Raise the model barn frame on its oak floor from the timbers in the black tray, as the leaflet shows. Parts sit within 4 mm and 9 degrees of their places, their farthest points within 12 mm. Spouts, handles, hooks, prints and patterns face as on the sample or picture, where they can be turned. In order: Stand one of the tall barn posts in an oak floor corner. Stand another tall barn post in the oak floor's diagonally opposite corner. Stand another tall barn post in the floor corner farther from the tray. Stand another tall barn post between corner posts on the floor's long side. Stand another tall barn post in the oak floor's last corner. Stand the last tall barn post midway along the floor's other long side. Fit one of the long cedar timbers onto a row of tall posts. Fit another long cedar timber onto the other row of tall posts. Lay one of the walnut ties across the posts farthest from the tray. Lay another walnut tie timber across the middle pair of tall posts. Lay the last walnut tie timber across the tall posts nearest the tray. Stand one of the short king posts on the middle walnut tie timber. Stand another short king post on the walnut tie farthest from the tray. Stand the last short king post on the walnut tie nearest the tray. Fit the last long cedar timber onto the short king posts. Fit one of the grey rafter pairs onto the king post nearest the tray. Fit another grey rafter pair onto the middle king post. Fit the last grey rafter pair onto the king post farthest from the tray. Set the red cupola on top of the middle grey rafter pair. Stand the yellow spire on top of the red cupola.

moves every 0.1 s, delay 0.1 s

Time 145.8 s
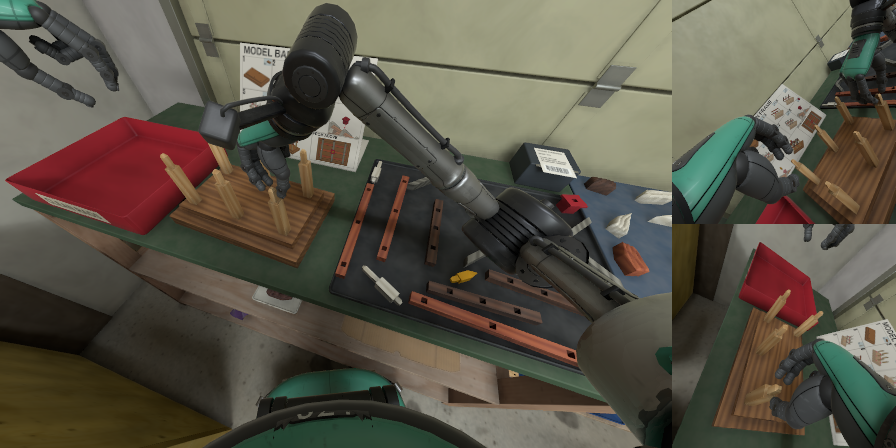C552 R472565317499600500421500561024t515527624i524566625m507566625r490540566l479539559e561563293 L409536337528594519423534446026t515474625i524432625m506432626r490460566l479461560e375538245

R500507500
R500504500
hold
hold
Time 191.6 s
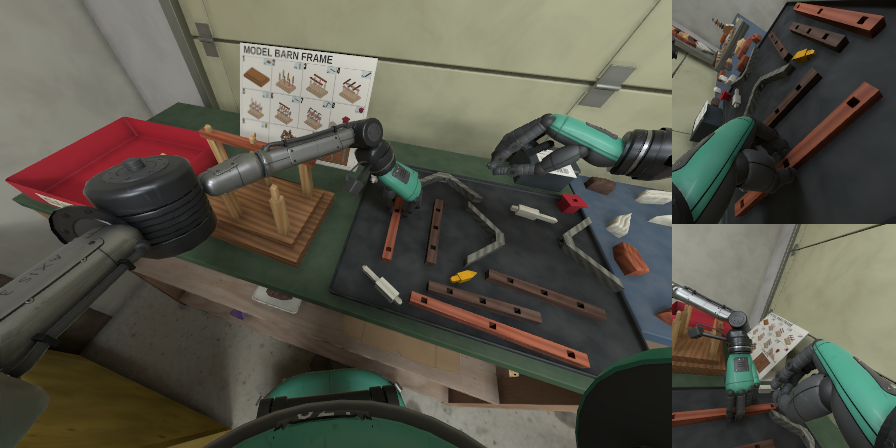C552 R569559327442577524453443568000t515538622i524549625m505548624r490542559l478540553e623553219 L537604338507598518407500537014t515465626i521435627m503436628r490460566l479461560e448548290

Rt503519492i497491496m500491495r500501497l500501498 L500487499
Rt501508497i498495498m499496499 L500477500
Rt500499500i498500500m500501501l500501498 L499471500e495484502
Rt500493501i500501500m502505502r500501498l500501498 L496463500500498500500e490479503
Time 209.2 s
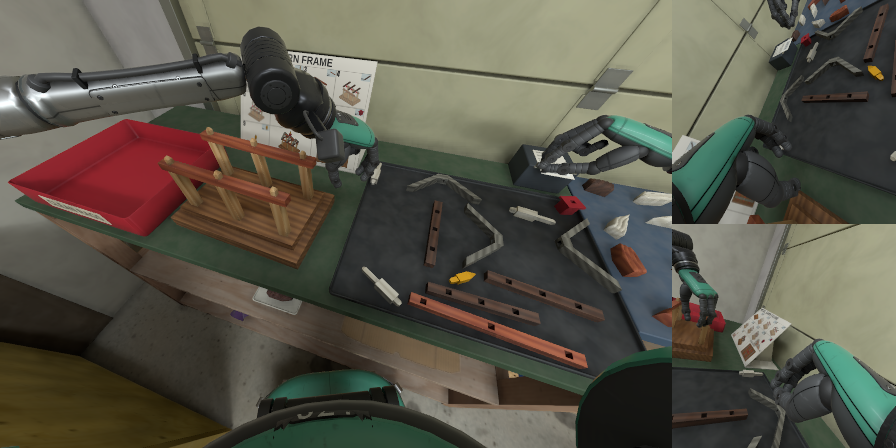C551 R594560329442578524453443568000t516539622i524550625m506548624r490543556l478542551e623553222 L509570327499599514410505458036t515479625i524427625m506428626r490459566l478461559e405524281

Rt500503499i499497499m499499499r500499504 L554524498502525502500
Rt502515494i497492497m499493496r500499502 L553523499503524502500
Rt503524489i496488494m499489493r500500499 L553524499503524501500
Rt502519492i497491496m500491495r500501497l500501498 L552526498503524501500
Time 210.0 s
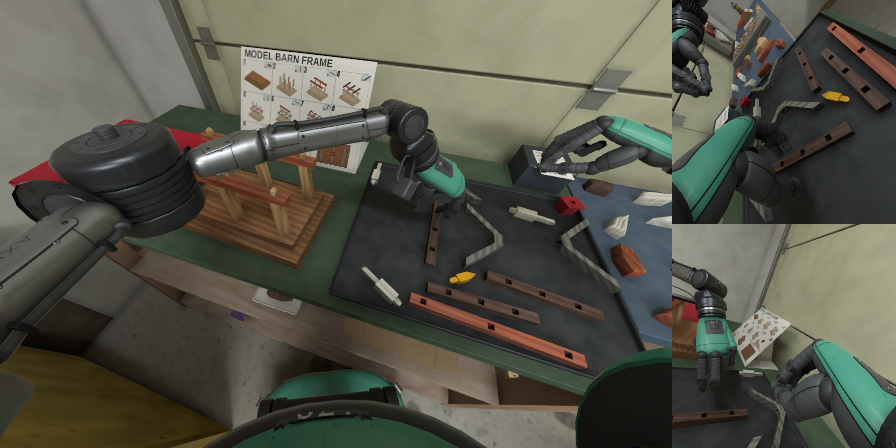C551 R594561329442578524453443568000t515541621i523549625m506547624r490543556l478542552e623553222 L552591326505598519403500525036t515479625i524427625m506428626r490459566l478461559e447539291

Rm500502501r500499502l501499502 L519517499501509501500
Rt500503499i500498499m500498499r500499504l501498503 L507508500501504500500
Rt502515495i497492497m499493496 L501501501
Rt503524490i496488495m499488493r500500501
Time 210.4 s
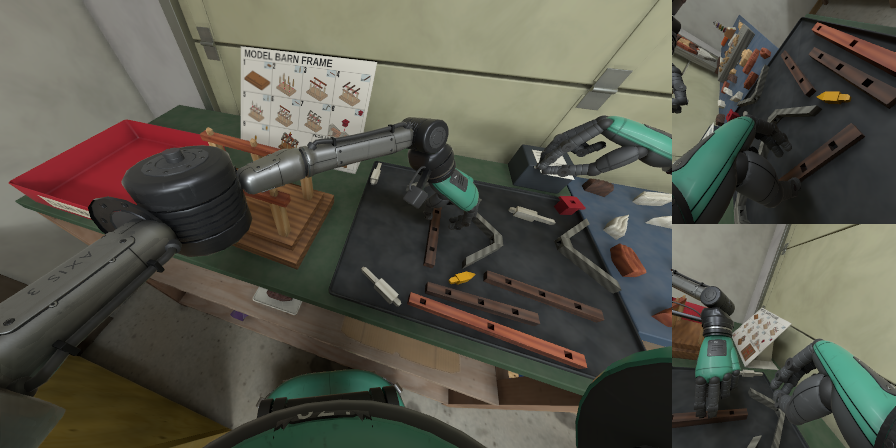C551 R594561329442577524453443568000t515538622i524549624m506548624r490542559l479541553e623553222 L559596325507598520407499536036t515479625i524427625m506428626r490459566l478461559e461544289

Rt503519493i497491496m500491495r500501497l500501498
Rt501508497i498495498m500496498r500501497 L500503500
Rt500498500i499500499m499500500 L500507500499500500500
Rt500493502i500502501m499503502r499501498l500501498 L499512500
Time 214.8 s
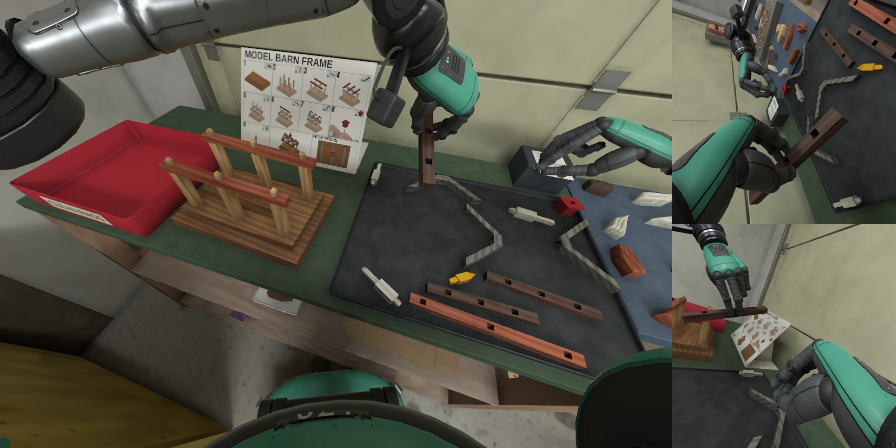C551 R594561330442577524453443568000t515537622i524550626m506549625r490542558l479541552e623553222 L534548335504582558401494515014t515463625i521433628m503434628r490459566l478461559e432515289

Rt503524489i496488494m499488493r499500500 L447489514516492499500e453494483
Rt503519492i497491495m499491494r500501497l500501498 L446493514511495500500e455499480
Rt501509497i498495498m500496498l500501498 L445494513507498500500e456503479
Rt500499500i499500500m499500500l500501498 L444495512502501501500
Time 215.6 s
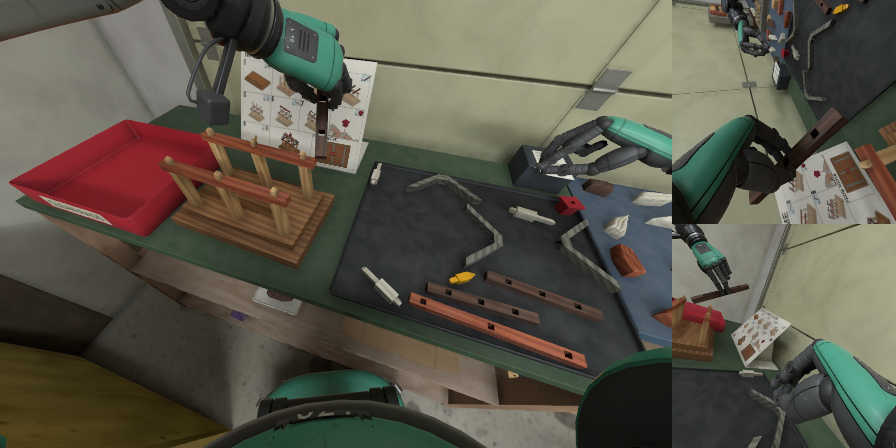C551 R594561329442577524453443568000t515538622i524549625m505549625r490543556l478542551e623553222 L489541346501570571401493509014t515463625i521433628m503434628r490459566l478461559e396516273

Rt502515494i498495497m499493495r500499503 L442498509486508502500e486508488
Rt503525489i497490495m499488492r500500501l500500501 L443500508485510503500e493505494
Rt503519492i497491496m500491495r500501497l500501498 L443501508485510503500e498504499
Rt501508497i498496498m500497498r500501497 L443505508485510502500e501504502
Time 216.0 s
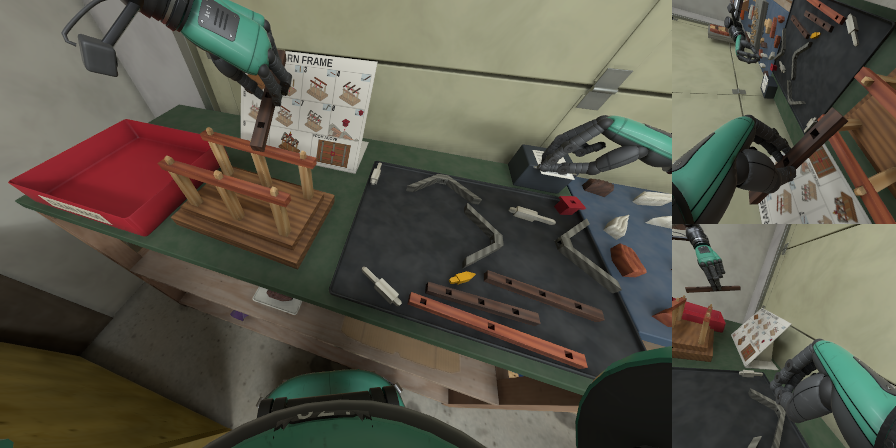C551 R594560329442577524453443568000t516544620i526546624m506546623r490542559l478540553e623553222 L466541349507582557403492522014t515463625i521433628m503434628r490459566l478461559e389520267

Rt500498501i498501500m499501501 L443507508485510502500e506502507
Rt499493502i499503501m499504502r500501498l500501498 L445512508485510503500e511501512
Rr499500500l500500501 L446516508485510503500e516501516
Rm500502501r500499502 L448521508485509503500e520500518
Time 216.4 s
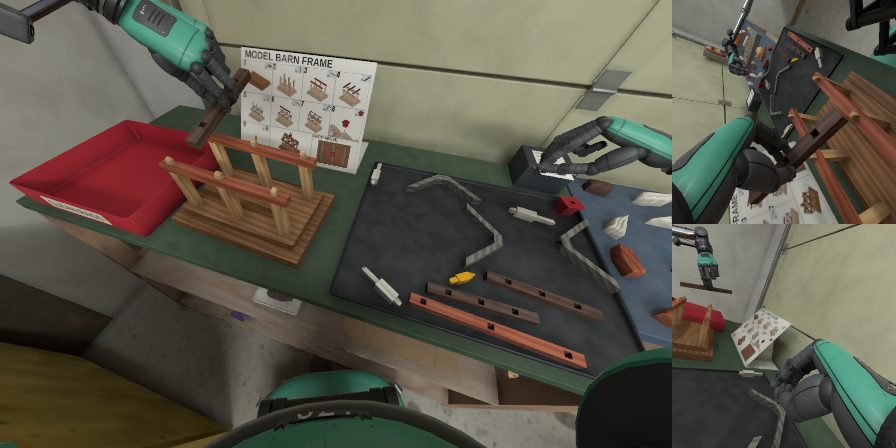C551 R594561329442577524453443568000t516540621i525550625m505548624r490543556l478542551e623553222 L443546352511592538407496537014t515463625i521433628m503434628r490459566l478461559e391522269

Rt500502499i499497499m500498499r500499504l501499503 L450525508486509503500e527499523
Rt502515495i498492497m500493496 L457527506488508503500e530501524
Rt503525490i496487494m499488493r500500501l501500501 L468523504491506502500e530501522
Rt502519492i497490495m500491495r500501497l500501498 L481516502494503502500
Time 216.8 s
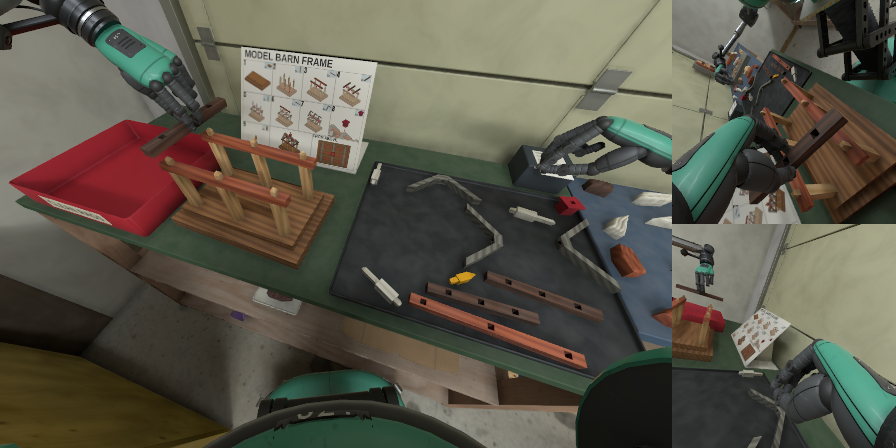C551 R594561329442578524453443568000t516541621i524548625m506547624r490542559l479541553e623553222 L423555354512597521412501548014t515463625i521433628m503434628r490459566l478461559e400522277

Rt501508497i498495498m499496498r500501497
Rt499499500i498500500m499501500
Rt499493502i499502501m501504502r500501498l500501498
Rr499500500l501500500 L500500500
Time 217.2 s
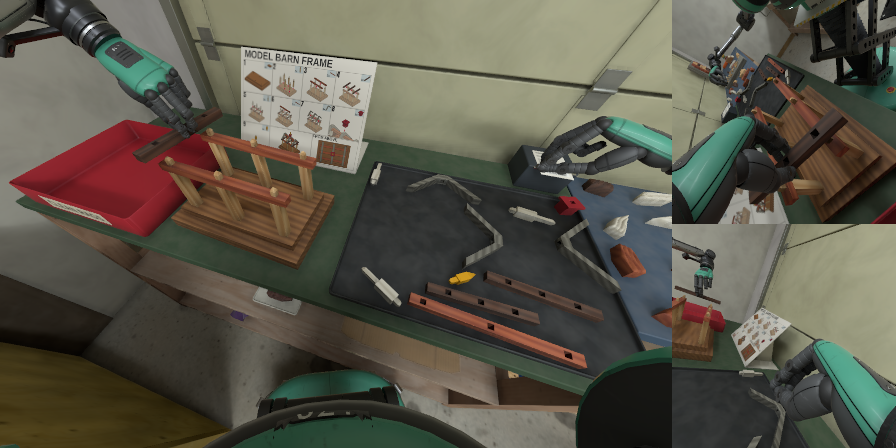C551 R594561329442577524453443568000t516542621i525549625m505547624r490543557l478542551e623553222 L420558354511598517413502549014t515463625i521433628m503434628r490459566l478461559e406523281

Rr500499502l501499502
Rt500502499i499497499m500498499r500498503l501498503 L500501500500499500500
Rt501515494i497492496m499493496 L500503500499498499500
Rt503524489i496488494m499488493l500500501 L500504500499497498500
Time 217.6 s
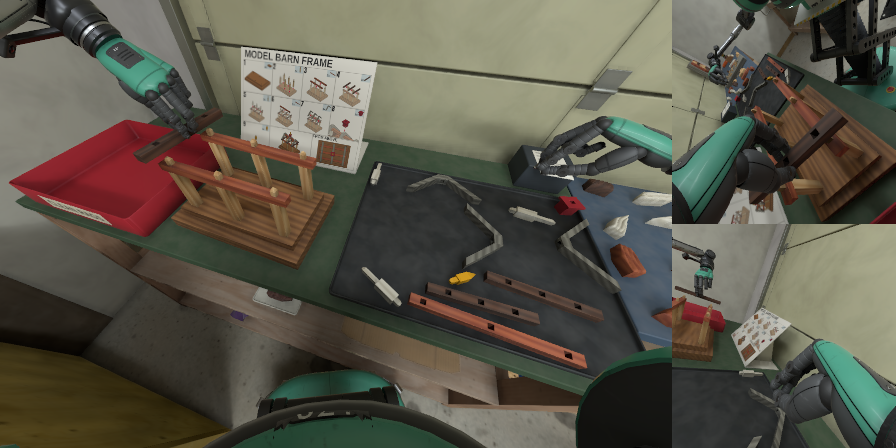C551 R594561329442577524453443568000t515539622i524548625m506548624r490542559l479540553e623553222 L420559354511598517412501548014t515463625i521433628m503434628r490459566l478461559e406523281

Rt502519492i497491496m500491495r500501498l500501498 L500504500499496497500
Rt501508497i498496498m500496498 L500504500499496497500
Rt500499500i498500500m500501500r500501497 L500504499499497498500
Rt499494502i500502501m500503502r500501498l500501498 L500505499500498499500
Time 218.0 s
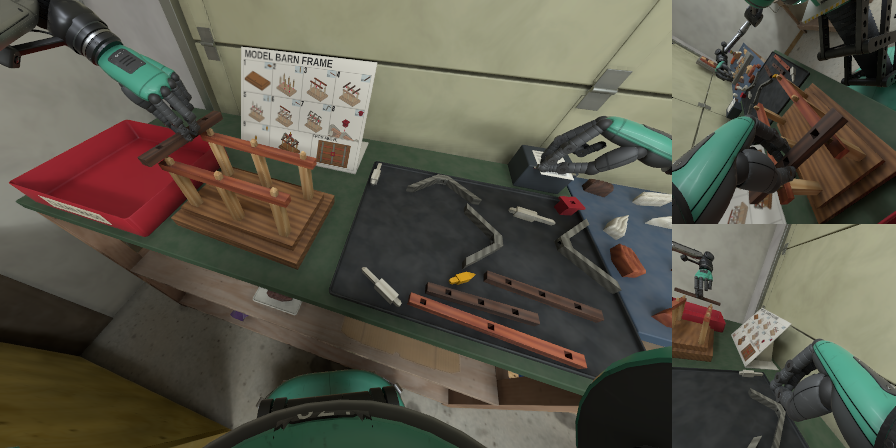C551 R594561329442577524453443568000t515543621i524548625m505547624r490542557l478541552e623553222 L420561354514598516410506544014t515463625i521433628m503434628r490459566l478461559e404524280

Rm500502501r499500500l500500501 L500505500
Rr500499502 L500505500
Rt500502499i499497499m500498499r500499503l501499503 L500503500
Rt502514494i497492496m500493496 L500503500
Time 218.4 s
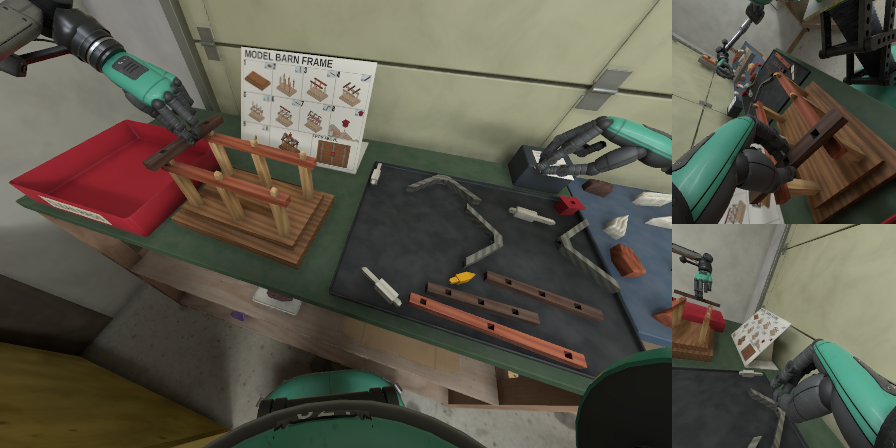C551 R594561329442577524453443568000t515538623i524550626m505549625r490542557l478541552e623553222 L420563354514598516410506543014t515463625i521433628m503434628r490459566l478461559e403526280

Rt503524489i496488494m499488493l501500501
Rt503519492i497491495m500491494r500501498l500501498
Rt501509497i498496498m499496498
Rt500499500i499500500m499500500r500501497
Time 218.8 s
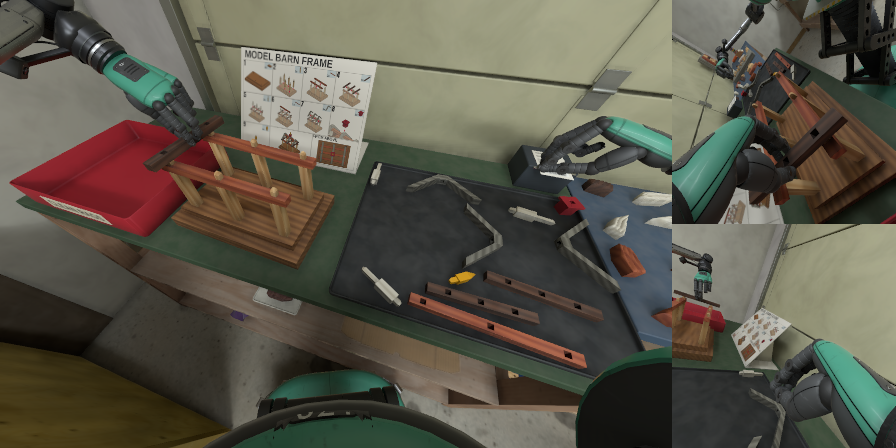C551 R594561329442577524453443568000t515543621i524547624m505546623r490542558l478541552e623553222 L420563354514598516410506543014t515463625i521433628m503434628r490459566l478461559e403526280

Rt500493502i500502501m501503502r500501498l500501498
Rm501503501r499500500l500500501 L500502500
Rr500499502l501499502 L500503500
Rt500503499i499497499m500499499r500498504l501498503 L500504500
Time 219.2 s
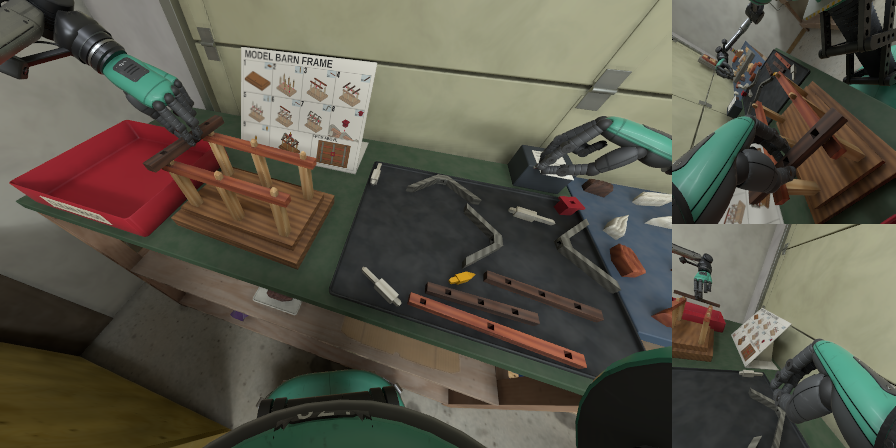C551 R594561329442577524453443568000t515538622i524550625m505549625r490543556l478542551e623553222 L420563354514598516410506543014t515463625i521433628m503434628r490459566l478461559e402526280

Rt502515494i497492496m500493496 L500506501500501500500
Rt503525489i496488494m499488493r499500500l500500501 L500508501
R500500501t502519492i497491496m500491495r500501497l500501498 L500509501
Rt501509497i498495498m499496498 L499508501
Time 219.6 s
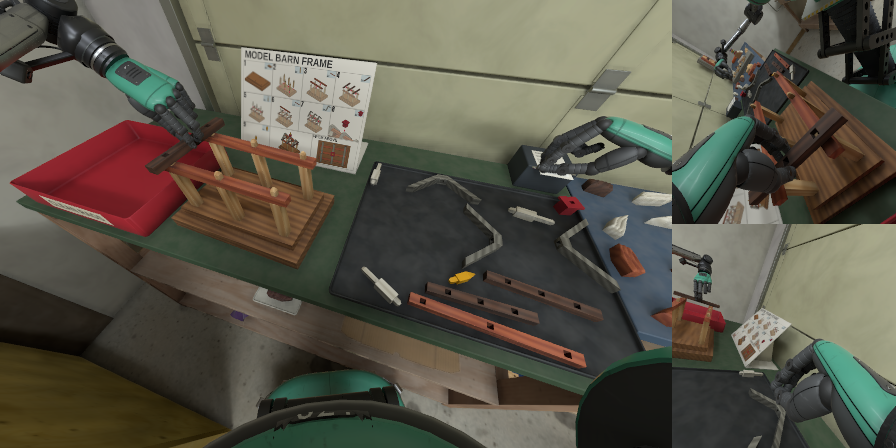C551 R594561330442577524453443568000t516543621i524547624m507547623r490542559l478540553e623553223 L420565354514598516410506543014t515463625i521433628m503434628r490459566l478461559e403527280

Rt500499500i499499500m498500500 L499505500
Rt499494501i500501500m498503501r500501498l500501498 L500506500
Ri500501500r500501500l500500501 L500507501499500500500
Rm500502501r500500502 L500500501500500500500
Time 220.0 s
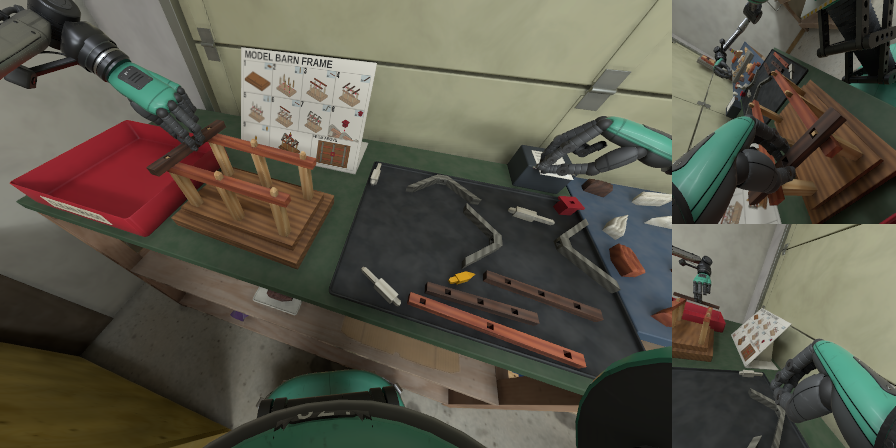C551 R594561330442577524453443567000t515539622i524549625m505548624r490543556l478542551e623553223 L420566354515598516410506543014t514462625i521432628m503434627r490459566l478461559e402527280

Rr500499503l501499503
Rt500500501r500499503
Ri500499500m500499500l501499502
hold
Rt500501500
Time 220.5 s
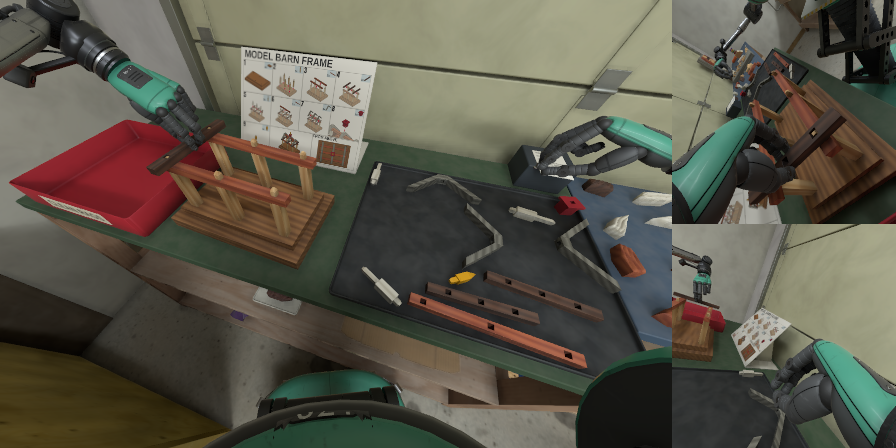C551 R594561330442577524453443568000t515537623i524549625m505549625r490542560l479540554e623553222 L420566354515598516410506543014t514462625i522432628m503433628r490459566l478461559e402527279

Rm501500500r500499501 L500500500499500500500t498499499i500507498m500507497
Rt500496501i500507501m501507501r500500502l500500502 Lt499500500i500502500m500502500
Rt500488501i501517501m501518501r500500502l500499504 Lt500501500i500499500m500499500
Rt500485501i501519501m500522501r500500502 Li500497500m500498500
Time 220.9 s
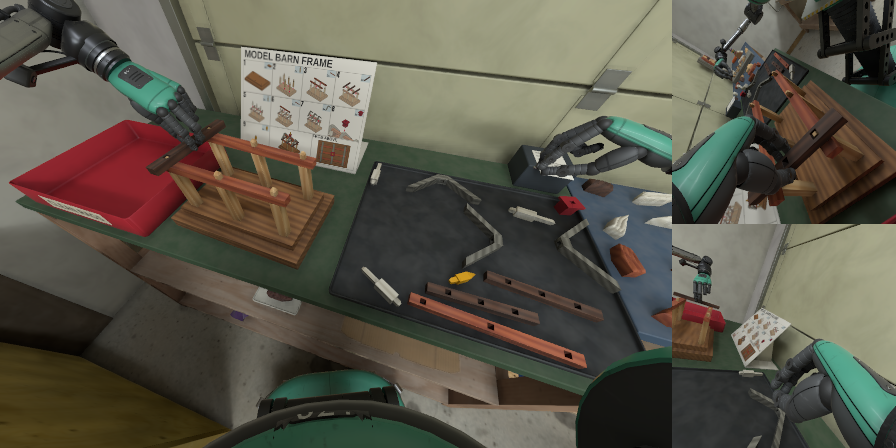C551 R594561330442577524453443568002t515536623i524552625m506552625r490541561l479540555e623553222 L420566354515598516410507543017t514465625i522433628m503434628r490459566l478461559e403527280

Rt500488501i500514500m500516500r500500502l500499504 Lt501500500i499497500m500497500
Ri499510499l500500502 Lt500501500i499497500m500497500
Rr500500502 Lt500509499i500496499m500495499
Rm500501500 Lt500513499i501495498m502492498
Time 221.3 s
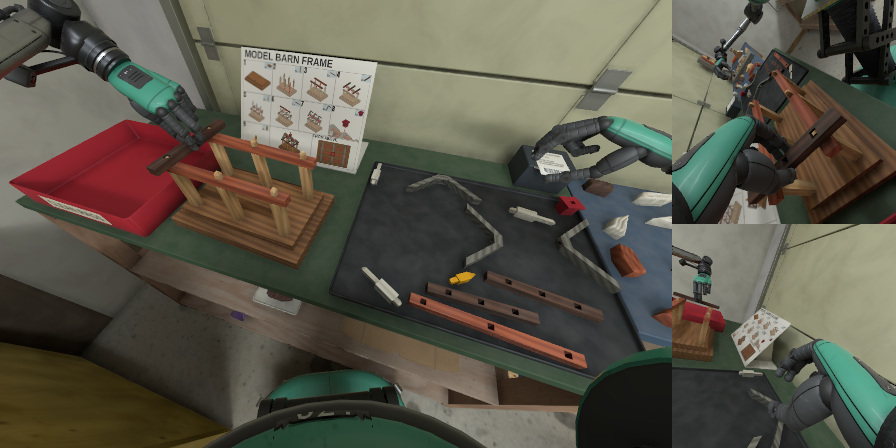C551 R594561329442577524453443568034t515522625i524570625m506571626r490542564l478539559e623553222 L420566354515598516410507543021t514466625i521429628m503430628r490459566l478461559e403527280

Ri500501500 Lt501512499i502497498
Rr500499501 Li502500499m502498499
Lm502502500
Lm501504500
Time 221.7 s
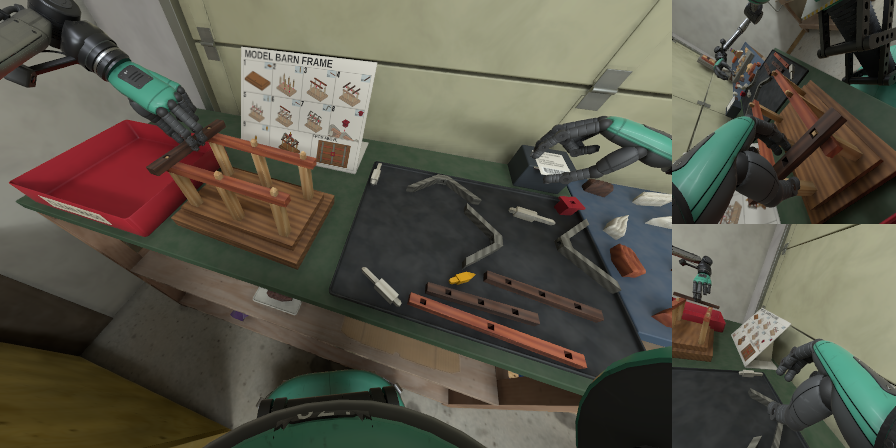C551 R594561329442577524453443568036t515521625i524572625m506572626r490541565l478539560e623553222 L420566354515598516410507543038t515478624i523426626m505424626r490459566l478461559e403527280

Rr500500501
hold
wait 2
R499499499500498499500 L500498500
R497497495502493498500 L500493500
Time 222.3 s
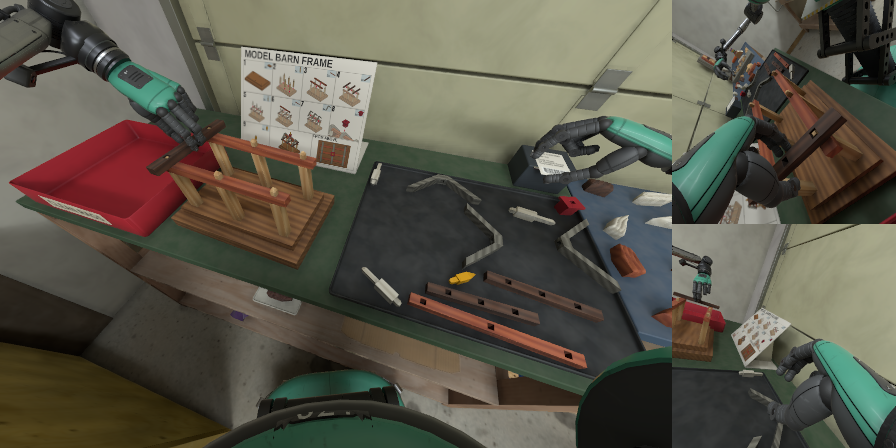C551 R594561330442577524453443568036t515521625i524572625m506572626r490541566l478539560e623553222 L420566354515598516410507543036t515479624i523427626m506427626r490459566l478461559e403527280

R494496490504487496500 L499485499
R491497485505481494500 L497477498500498499500
R489498482506477492500 L492471496499494498500
R488500481506474492500 L482467491497486496500
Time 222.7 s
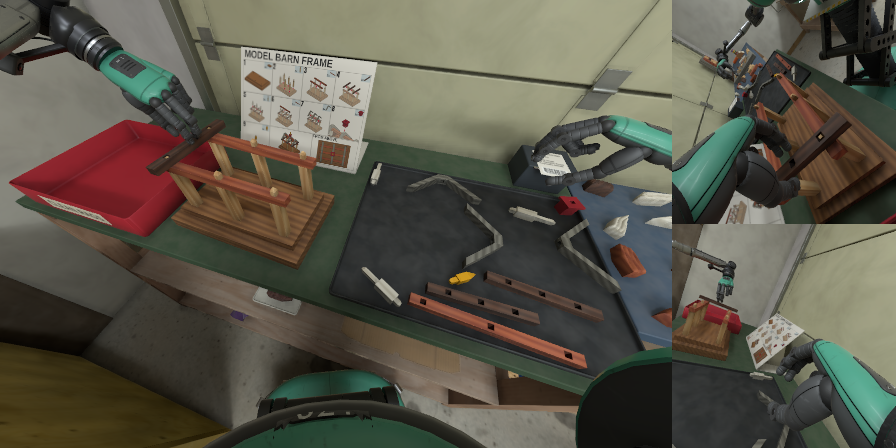C551 R592560326442580518440443556036t515521625i524572625m506572626r490541566l478539560e624551225 L420561354515598516410507542036t515479624i523427626m506427626r490459566l478461559e403525280

R488503481506474492500 L473465487495479493500
R488506481506474492500 L467465484495476492500
R487507480506474492500 L467467484495476491500e471494471
R488509480506474492500 L468470484495476491500e473496469
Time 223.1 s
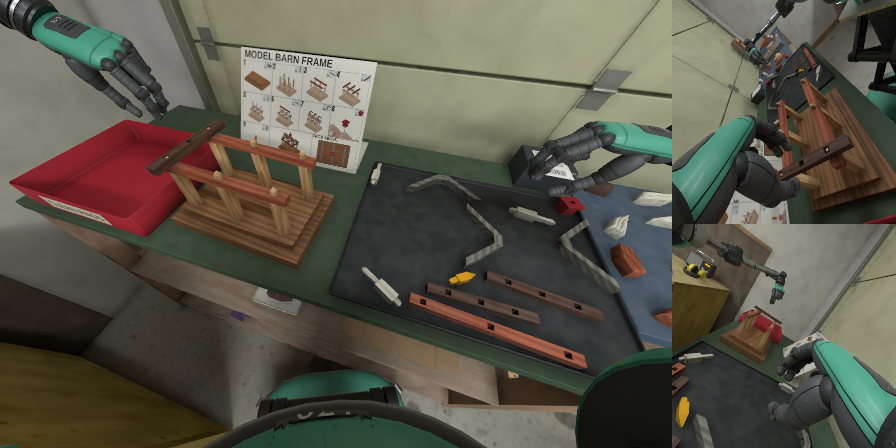C551 R587561317448585506418448525036t515521625i524572625m506572626r490541566l478539560e625546230 L410547349519597515403516517036t515479624i523427626m506427626r490459566l478461559e394522272

R488511480506474492500 L468474484495475492500e473496469
R488513480506474491500 L468478484495475492500
R487514480506474491500 L468484484495475492500
R487513481507475492500 L468489485495476492500
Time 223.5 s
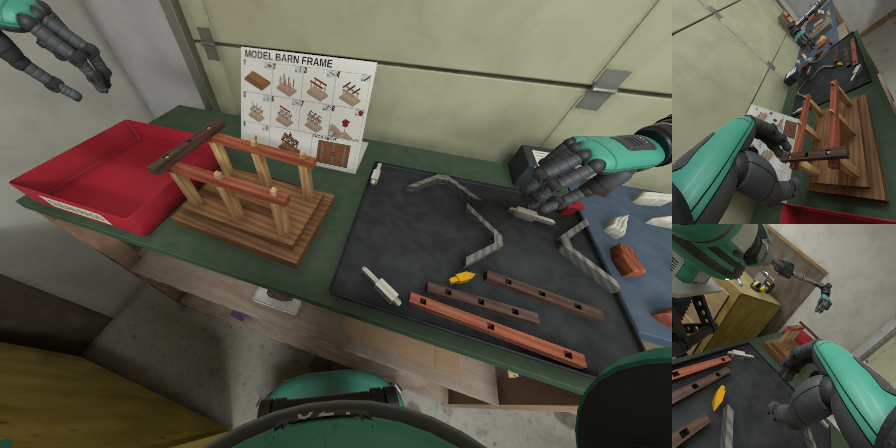C551 R583566309458591496410458489036t515521625i524572625m506572626r490541566l478539560e625540235 L397536343524596515405527482036t515479624i523427626m506427626r490459566l478461559e383521259

R487516480507475492500 L470498485495477492500
R487517479506474492500 L476507488496482494500
R487519479506474492500 L484511492498487496500
R487520480506474492500 L492509497
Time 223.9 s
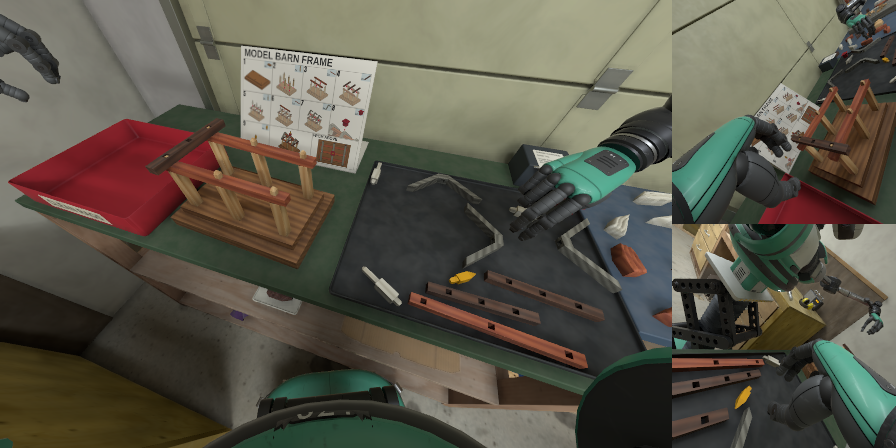C551 R578572300471595492416471453036t515521625i524572625m506572626r490541566l478539560e626535239 L386534337529594517419534452036t515479624i523427626m506427626r490459566l478461559e375524246

R488521480506475492500 L497503499500498499500
R488523479506475492500
R488525478507475492500
R487527478507474492500
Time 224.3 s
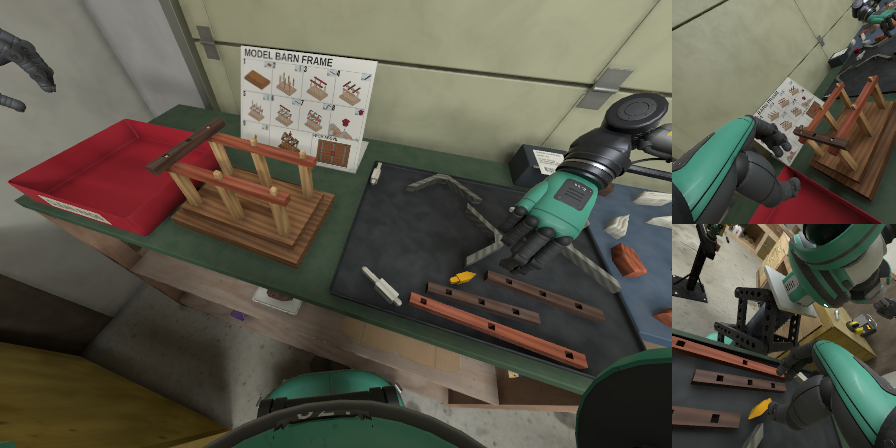C551 R574581292486599492436485424036t515521625i524572625m506572626r490541566l478539560e625531241 L384536336530594518423535447036t515479624i523427626m506427626r490459566l478461559e374525243

R488527480506476493500
R490524484504481494500
R493518489503487496500
R497510494502493498500
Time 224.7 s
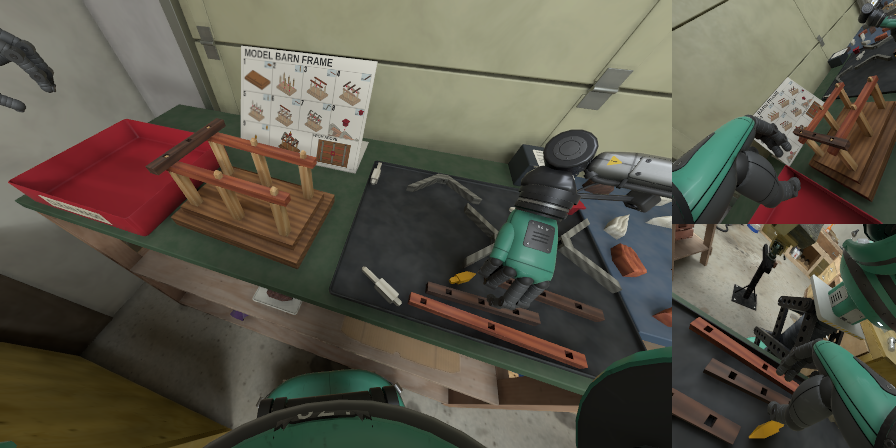C551 R569592284498600498464497407036t515521625i524572625m506572626r490541566l478539560e624526246 L384536337530594518423535447036t515479624i523427626m506427626r490459566l478461559e374525243

hold
hold
hold
R500504501t500502499m500499499
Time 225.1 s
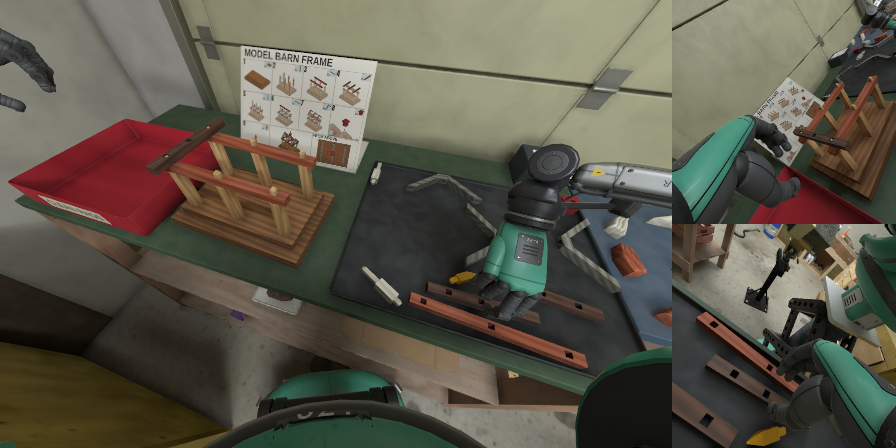C551 R569595283500600499470499405036t515521625i524572625m506572626r490541566l478539560e623525247 L384536337530594518423535447036t515479624i523427626m506427626r490459566l478461559e374525243

R500510502t500501500i500499501m500499500
R501514502t500501500i500499500
R501515502500501500500e499501506
R501515501
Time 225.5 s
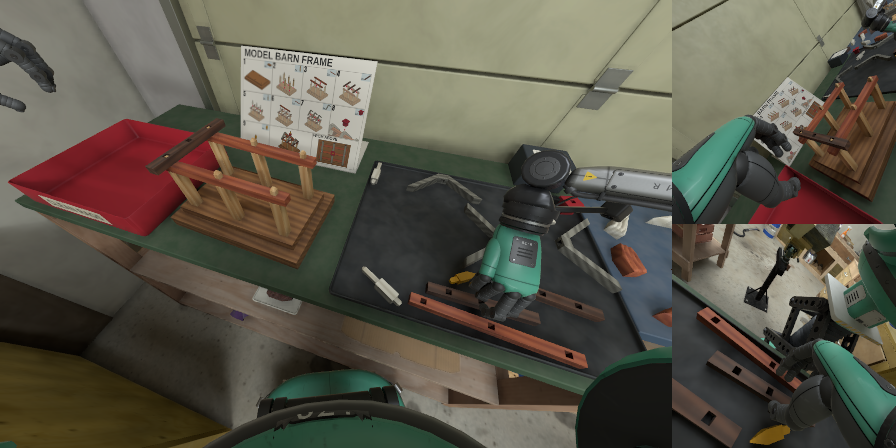C551 R569599283500600499470499405034t515523624i524572626m506571625r490541566l478539560e623524249 L384536337530594518423535447036t515479624i523427626m506427626r490459566l478461559e374525243

R500513500
R500510500501500500500
R500507500
R500504500
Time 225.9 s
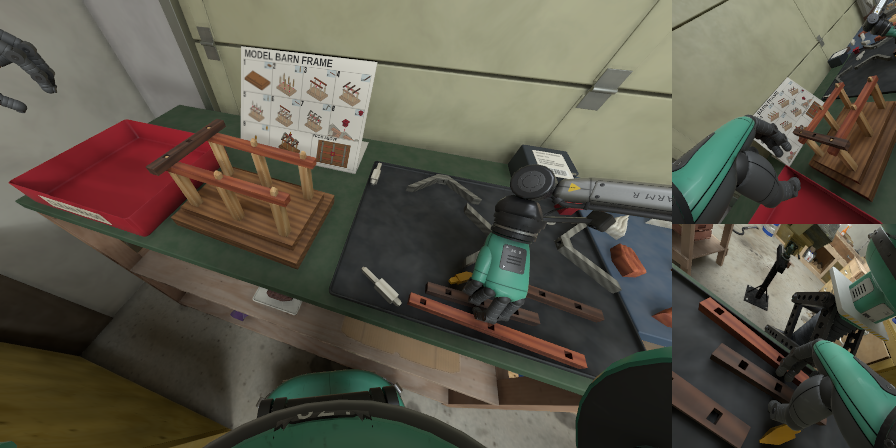C551 R569604284500600499469499405033t515523625i524571625m506571625r490541566l478539560e622524251 L384536337530594518423535447036t515479624i523427626m506427626r490459566l478461559e374525243

hold
hold
R501498501
R501496503
R502496506
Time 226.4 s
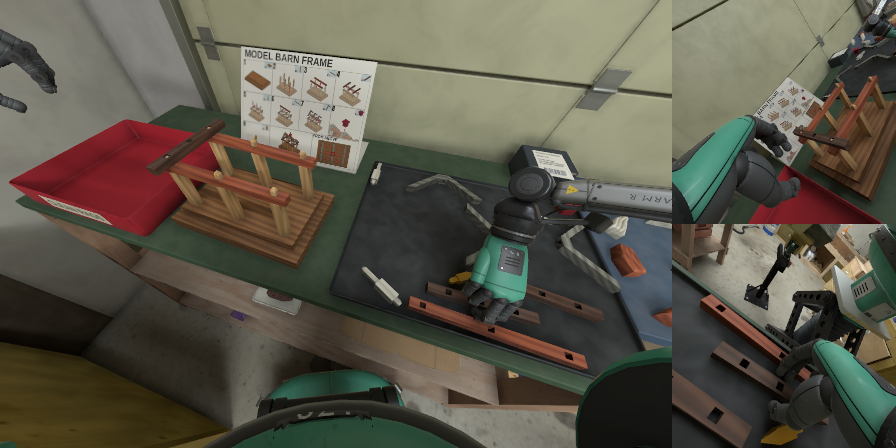C551 R569605284500600500469499405033t515523625i524571625m506571625r490541566l478539560e622524252 L384537337530594518423535447036t515479624i523427626m506427626r490459566l478461559e374525243

R502498508
R502501506
R501502503
R501503500
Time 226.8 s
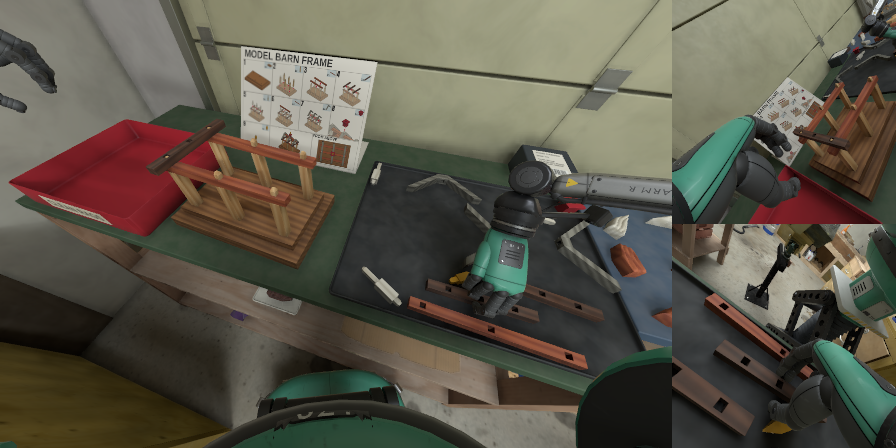C551 R570604286500600500469500405034t515523625i524571625m506571626r490541566l478539560e621522253 L384536337530594518423535447036t515479624i523427626m506427626r490459566l478461559e374525243

R500503498
hold
hold
hold
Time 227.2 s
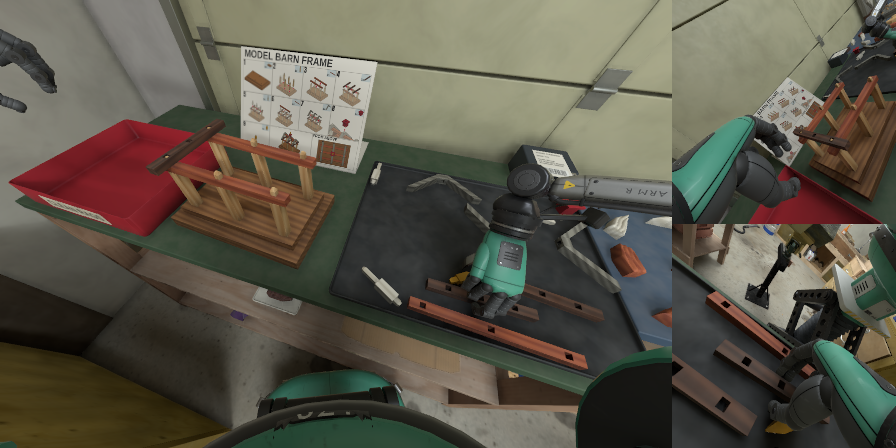C551 R570605286500600500469500405034t515523625i524571625m506571626r490541566l478539560e621523254 L384536337530594518423535447036t515479624i523427626m506427626r490459566l478461559e374525243

Rt501507500i498495501m498494500
Rt501512501m497494501
Rt501512500i498495500m498493500
Rt501511499i499494500m499492499
Rt501508499i499494500m500493499
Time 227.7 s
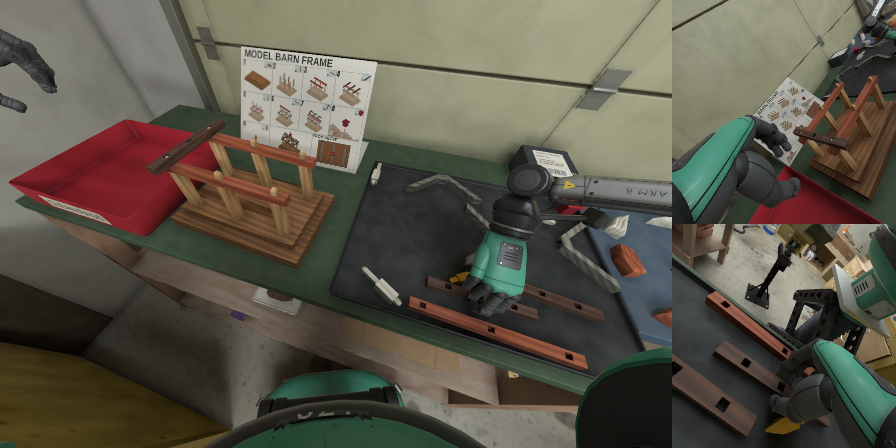C551 R570605286500600500469500405019t516532625i522567626m504566626r490541566l478539560e621523253 L384536337530594518423535447036t515479624i523427626m506427626r490459566l478461559e374525243

Rt501514497m500492498
Rt501521495i500494500m501491498
Rt500523493i500493499m501490497
Rt499524492m501489496
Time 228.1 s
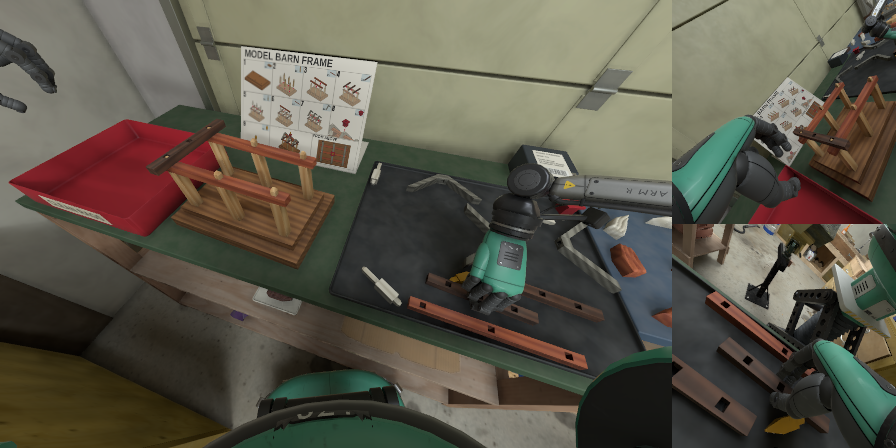C551 R570605286500600500469500405015t517534626i521565627m504563627r490541566l478539560e621523253 L384536337530594518423535447036t515479624i523427626m506427626r490459566l478461559e374525243

Rt498522493m501488495
Rt496521493
hold
R500500499
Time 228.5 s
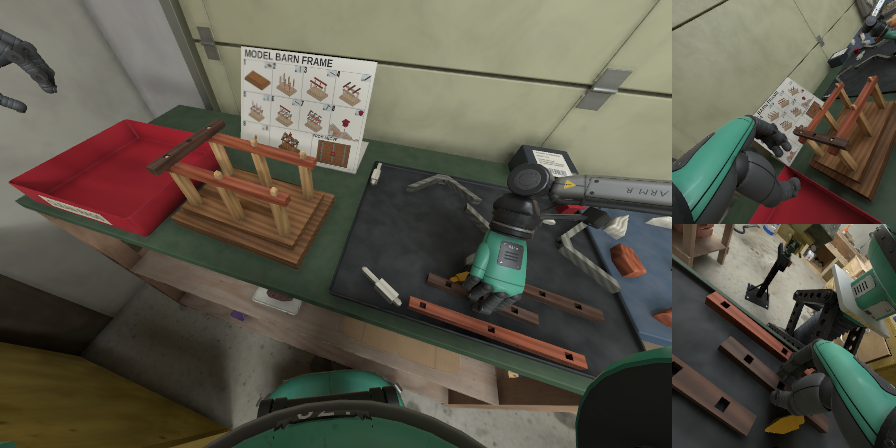C551 R570605286500600500469500405015t516536626i521566628m504564627r490541566l478539560e621523253 L384537337530594518423535447036t515479624i523427626m506427626r490459566l478461559e374525243

R500494499
R500487500
R500479500
R499474502500501501500
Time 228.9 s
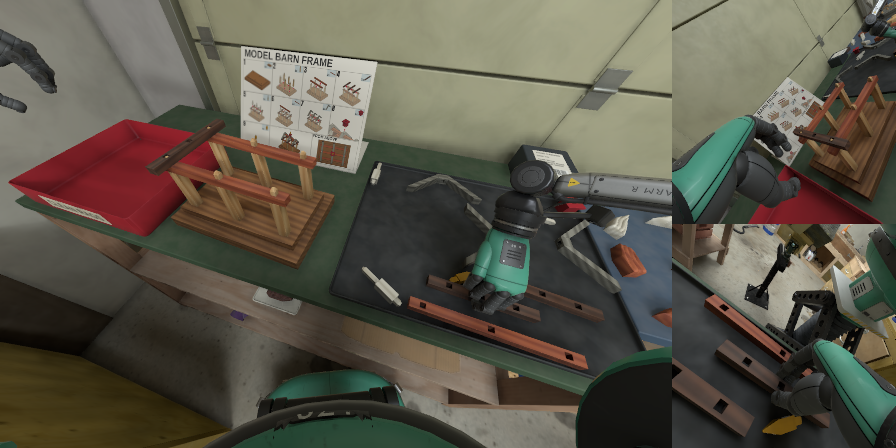C551 R570603286500600500469500405015t515536626i521566628m504565627r490541566l478539560e622523252 L384536337530594518423535447036t515479624i523427626m506427626r490459566l478461559e374525243

R497475509499509507500
R494480518499517513500
R493487523499521516500
R493490524499522517500
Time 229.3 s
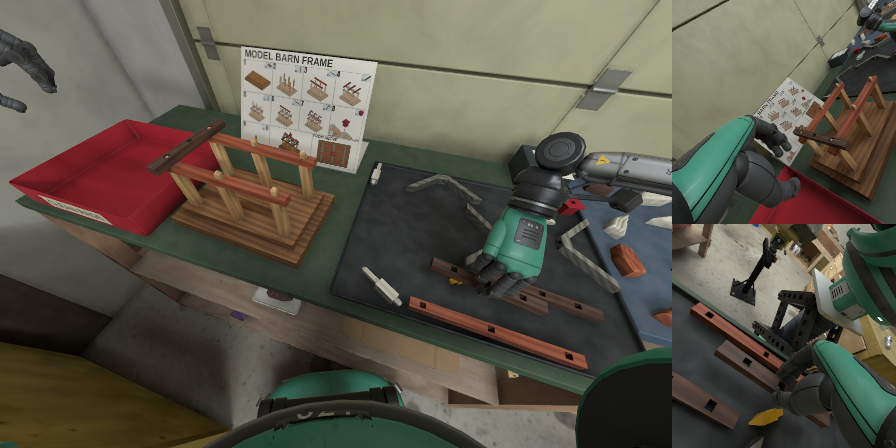C551 R568593290491600500458496409015t515536626i521566628m504565627r490541566l478539560e623525248 L384536337530594518423535447036t515479624i523427626m506427626r490459566l478461559e374525243

R492491524498523518500
R491491523499523518500
R491492522499523517500
R491492522499523517500
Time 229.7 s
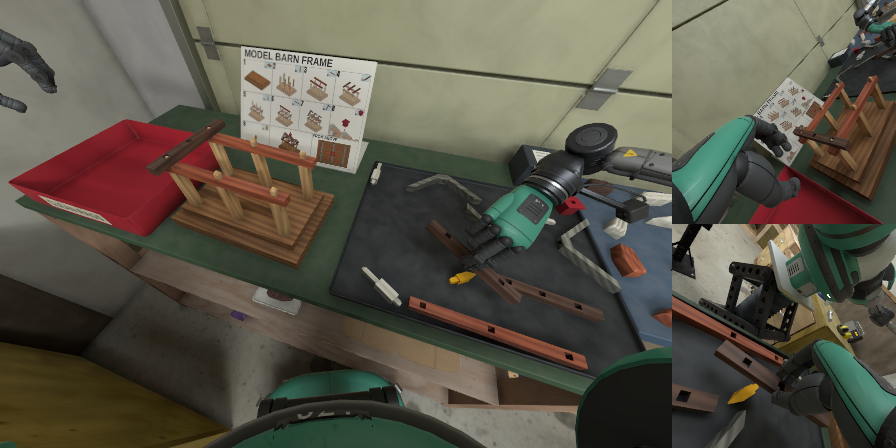C551 R564589300467594504435481427015t515536626i521566628m504565627r490541566l478539560e624529244 L384536337530594518423535447036t515479624i523427626m506427626r490459566l478461559e374525243

R491492522499523518500
R490492522499523518500
R490492521499523517500
R489492520499523517500e502513486
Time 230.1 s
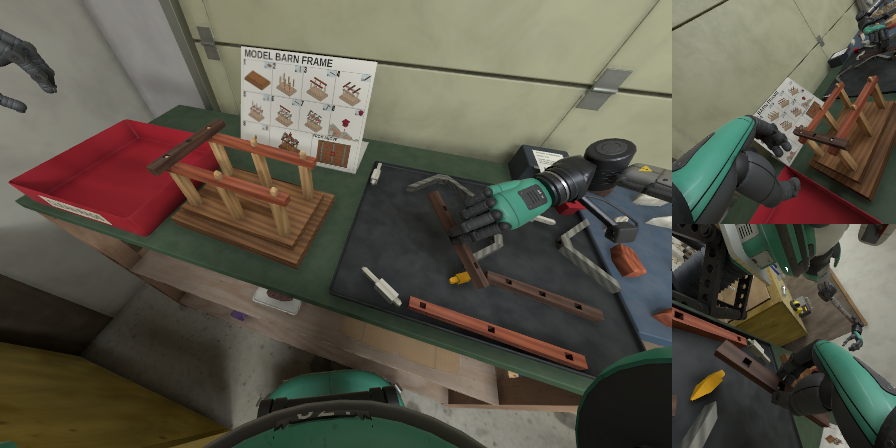C551 R559585309448584517422462451015t515536626i521566628m504565627r490541566l478539560e625534240 L384536337530594518423535447036t515479624i523427626m506427626r490459566l478461559e374525243

R488491520500523517500e501512484
R487491520499523517500e500514485
R486490520499523517500
R484490520499523517500
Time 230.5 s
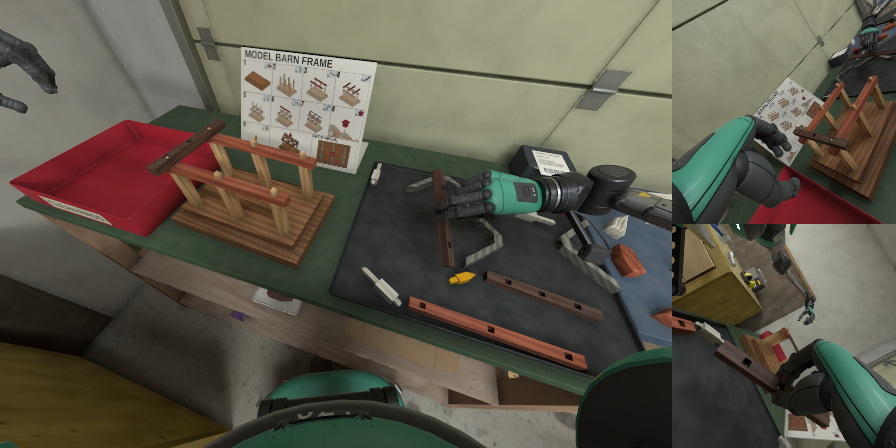C551 R554582319438571534422442478015t514536626i521566628m504565627r490541566l478539560e626540234 L384537337530594518423535447036t515479624i523427626m506427626r490459566l478461559e374525243

R482489520499523517500
R481488520499523517500
R479486520499524517500
R477485520499524516500
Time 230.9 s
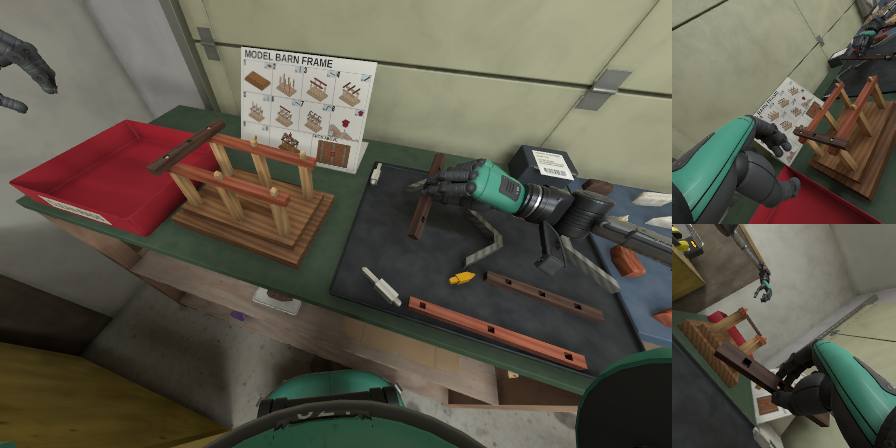C551 R547577328437557553435424504015t514536626i521566628m504565627r490541566l478539560e625547230 L384537337530594518423535447036t515479624i523427626m506427626r490459566l478461559e374525243

R471483519498524515500
R466481519496522514500
R458478517494519510500
R453477515493514505500 L500500500
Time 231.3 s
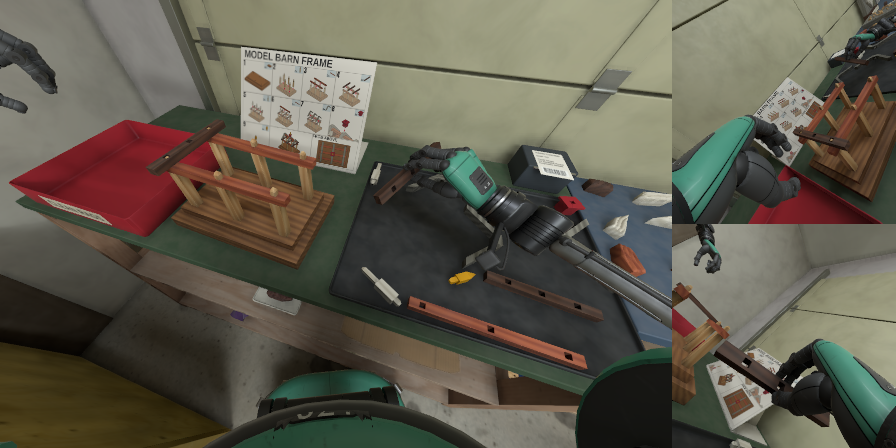C551 R537570337447547570457413526015t514536626i521566628m504565627r490541566l478539560e617567227 L384537337530594518423535447036t515479624i523427626m506427626r490459566l478461559e374525243

R451478511492508500500
R451480509491503496500
R452482506491499493500
R454483504491495490500
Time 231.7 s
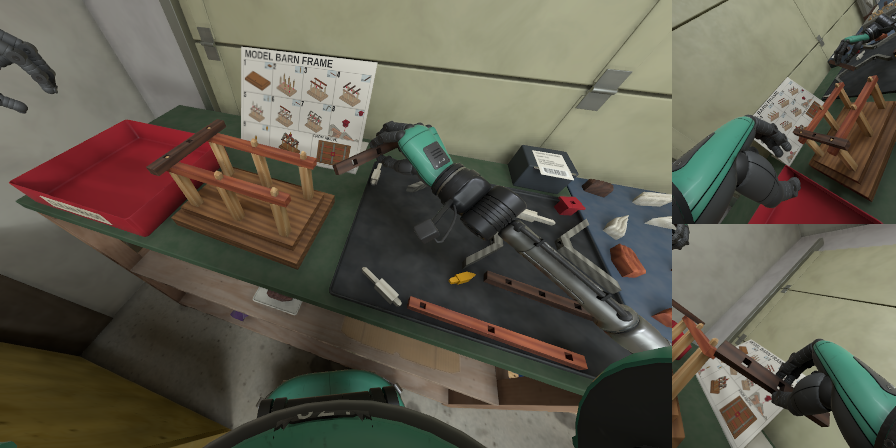C551 R519563343456555571464417542015t514536626i521566628m504565627r490541566l478539560e608579242 L384537337530594518423535447036t515479624i523427626m506427626r490459566l478461559e374525243

R455485503490492488500
R455486502489490487500e479478558
R451487501488487485500
R446487500486484483500
